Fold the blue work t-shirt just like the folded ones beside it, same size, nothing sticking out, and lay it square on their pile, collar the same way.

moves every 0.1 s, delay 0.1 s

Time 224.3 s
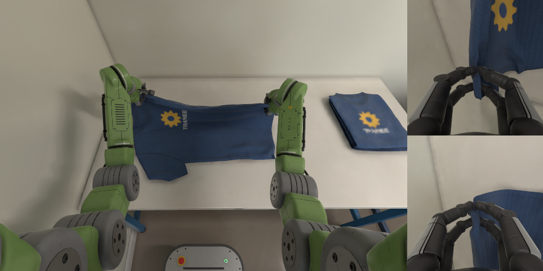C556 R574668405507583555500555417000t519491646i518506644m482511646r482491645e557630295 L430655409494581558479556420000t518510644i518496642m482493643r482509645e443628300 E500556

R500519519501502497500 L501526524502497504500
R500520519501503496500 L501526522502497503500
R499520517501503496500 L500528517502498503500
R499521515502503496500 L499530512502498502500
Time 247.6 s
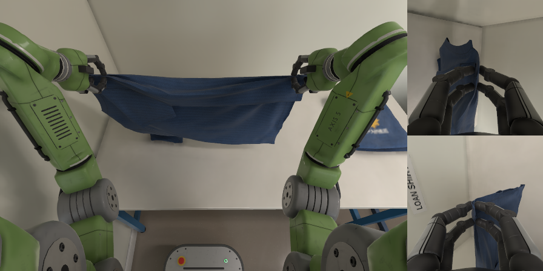C556 R568592365500569572500572431000t519491645i518506644m482508644r482492645e559616285 L423592365500569572500428569002t519511645i518492644m482492644r482509645e437613281 E500556

R500466481510500500500e503493494 L500466481509500500500
R500467480509500500500e503492494 L500467480509500500500
R501470480508500500500r500531480e504493496 L500470480509500500500
R501473480507500500500e505495497 L500474480508500500500
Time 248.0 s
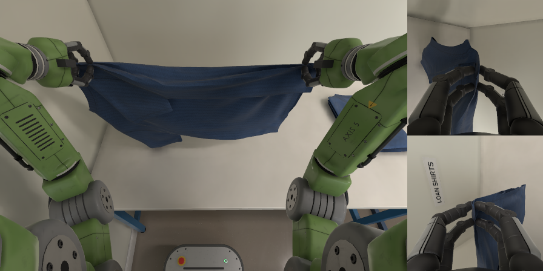C556 R568578358500558581500581442000t519491645i518506644m482508644r482492645e561614283 L423578358500558581500419558002t519511646i518493643m482493643r482509645e435612279 E500556

R500477481507500500500e504495497 L500477481506501500500
R500480483506500500500e504496496 L500479483505500500500
R500482485505500500500e504496497 L500483485505500500500m500528483
R500485486504500500500e504495497 L500485486505500500500e492499502
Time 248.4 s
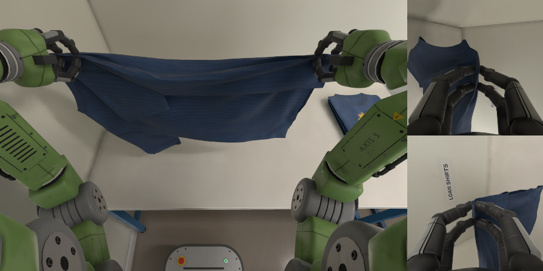C556 R568569351500551586500586449000t519491645i518506644m482508644r482492645e562612281 L423569351500551586500414551002t519511646i518493643m482493643r482509645e433610278 E500556

R500489489503500500500e503496497 L500488489504500500500
R500491491502500500500 L500491491
R500494494502500500500 L500494493501500500500
R501496495 L500496495501500500500
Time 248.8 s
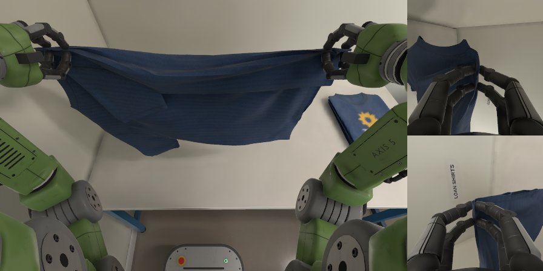C556 R568563346500546589500589454000t519491645i518506644m482508644r482492645e564610280 L423563346500547588500412547002t519511646i518493643m482493643r482509645e431609278 E500556

R501498497
hold
hold
hold
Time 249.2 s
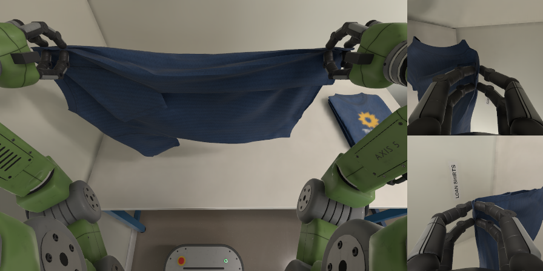C556 R568562346500546589500589454000t519491645i518506644m482508644r482492645e564610280 L423562346500546589500411546002t519511646i518493643m482493643r482509645e430609278 E500556

L500499499501500500500
hold
L500499498
hold
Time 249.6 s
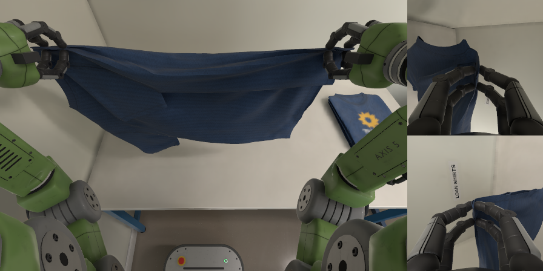C556 R568562346500546589500589454000t519491645i518506644m482508644r482492645e564610280 L423562346500546589500411546002t519511646i518493643m482493643r482509645e430609278 E500556

hold
hold
hold
hold
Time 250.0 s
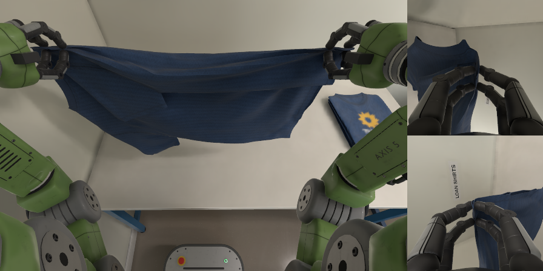C556 R568562346500546589500589454000t519491645i518506644m482508644r482492645e564610280 L423562346500546589500411546002t519511646i518493643m482493643r482509645e430609278 E500556

hold
hold
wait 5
R500501498 L500501499500500500500
R500504499 L500504499
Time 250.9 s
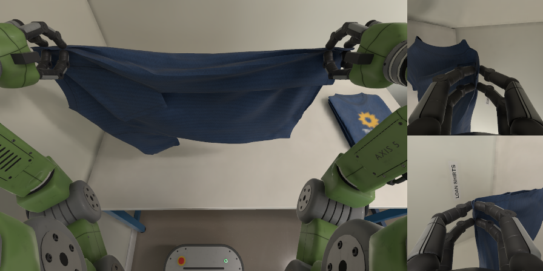C556 R568563346500546589500589454000t519491645i518506644m482508644r482492645e564610280 L423562346500546589500411546002t519511646i518493643m482493643r482509645e430609278 E500556

R500508499499500501500 L500508498499500500500
R500512499498500501500 L500512499498500500500
R501517499497500500500 L500516499497500500500
R501520500496500500500 L500520500497500500500
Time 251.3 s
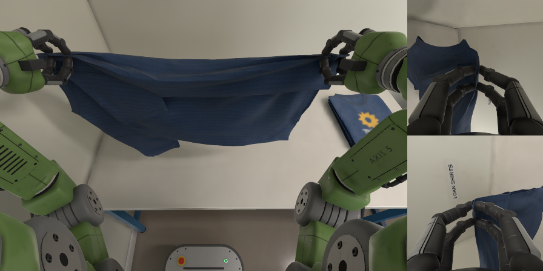C556 R568567346500548588500588452000t519491645i518506644m482508644r482492645e563612279 L423567346500548588500412548002t519511646i518493643m482493643r482509645e431611277 E500556

R500522501496500500500 L500522501496500500500
R500523502495500500500 L500524503495500500500
R500522508494500500500 L500522508494500500500
R500521516492500500500 L500521516493500500500
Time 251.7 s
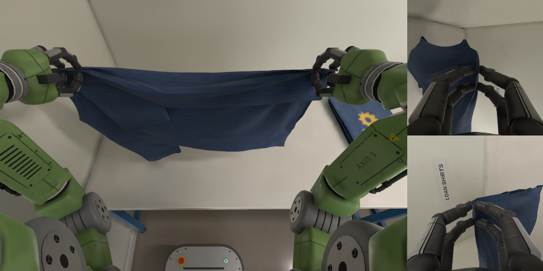C556 R568577347500554584500584446000t519491645i518506644m482508644r482492645e561617276 L423577348500554584500416554002t519511646i518493643m482493643r482509645e434616274 E500556

R500519526492500500500 L500519526492500500500
R500518533492500500500 L500517533492500500500
R500520532493500500500 L500519532493500500500
R500523527494500500500 L500523527494500500500
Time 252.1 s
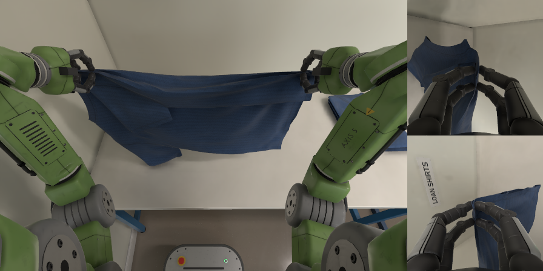C556 R568588361500565576500576435000t519491645i518506644m482508644r482492645e559617282 L423588361501565576500424565002t519511646i518493643m482493643r482509645e436615280 E500556

R500526521495500500500 L500526521495500501500
R500528518495500500500 L500528518496500500500
R500529518495500500500 L500528518496500500500
R499528520496500500500 L500528520495500500500
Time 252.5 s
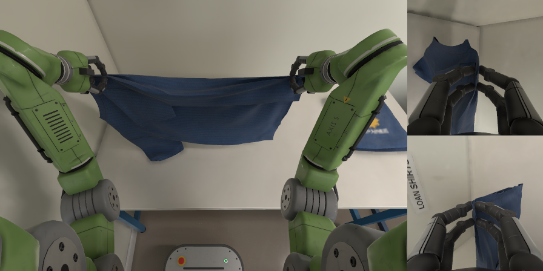C556 R568601371500571570500570429000t519491645i518506644m482508644r482492645e558620286 L423600371501571571500429571002t519511646i518492644m482493644r482509645e437618284 E500556

R500525523496500500500 L500526523495499500500
R500522526496500500500 L500522526496499500500
R500518529496500500500 L500518529496500500500
R500515530496500500500 L500514531497500500500
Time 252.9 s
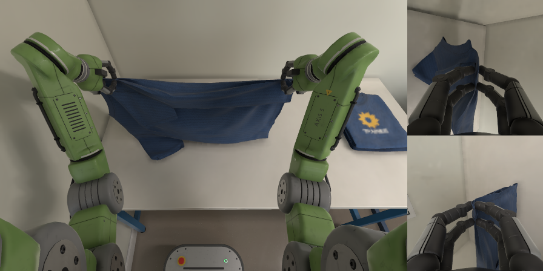C556 R568611382499576565500565424000t519491645i518506644m482508644r482492645e558621291 L423611382500576565500435576002t519511646i518492644m482493644r482509645e437619290 E500556

R500513531497500500500 L500513532497500501500
R500513532497500500500 L500513532497500501500
R500515531497500500500 L500515530497500500500
R501517529497501500500 L500517529497500500500
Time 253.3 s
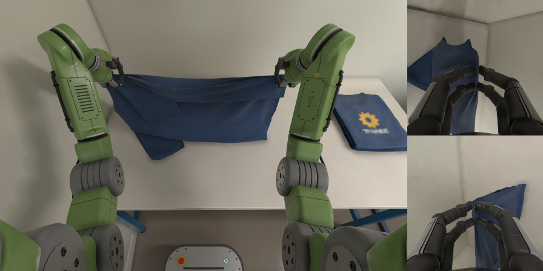C556 R568619397499580560500560420000t519491645i518506644m482508644r482492645e558617300 L423618397500580560500440580002t519510646i518492644m482493644r482509645e437615299 E500556

R500519527498500500500 L500519527498500500500
R500519525498500500500 L500519525498499500500
R500519522498500500500 L500519522498499500500
R500518519499500500500 L500518520498500500500
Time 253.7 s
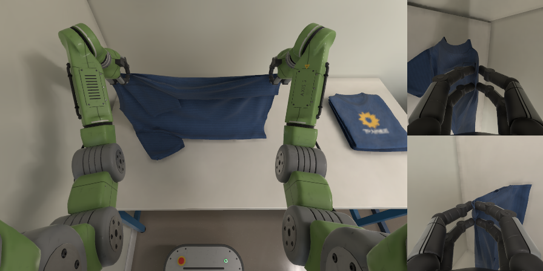C556 R568627407499583556500556417000t519491645i518506644m482508644r482492645e558615305 L423627407500583556500444583002t519510645i518492644m482492644r482509645e437613305 E500556

R500516516499500500500 L500516516
R500514513499500500500 L499513513500500500500
R501511509 L499511509499500500500
R501508506500500500500 L500508506
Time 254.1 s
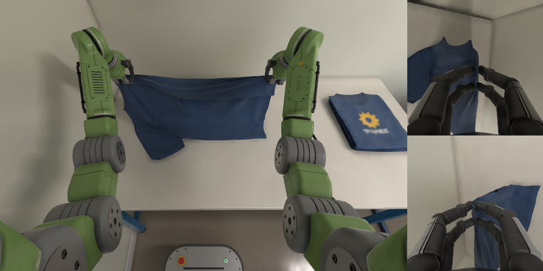C556 R568634414499584554500554416000t519491645i518506644m482508644r482492645e558613310 L423634414500584554500446584002t519510645i518492644m482492644r482509645e437610309 E500556

R501505503 L500505504
R500503502500500500500 L500502502
R500501500 L500500500
hold
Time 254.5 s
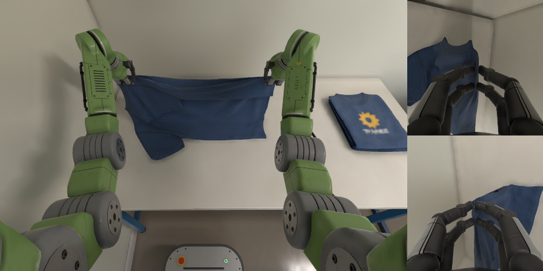C556 R568637416499585553500553415000t519491645i518506644m482508644r482492645e558612311 L423636417500584554500446584002t519510645i518492644m482492644r482509645e437610311 E500556

hold
hold
hold
hold
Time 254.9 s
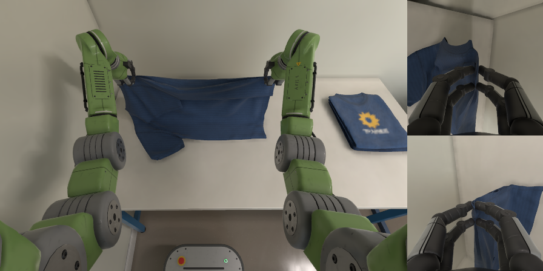C556 R568637416499585553500553415000t519491645i518506644m482508644r482492645e558612311 L423637417500584554500446584002t519510645i518492644m482492644r482509645e437610311 E500556

hold
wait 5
R500499497 L500499497
R500499494 L500499494499500500500
R500499491499500500500 L500499490
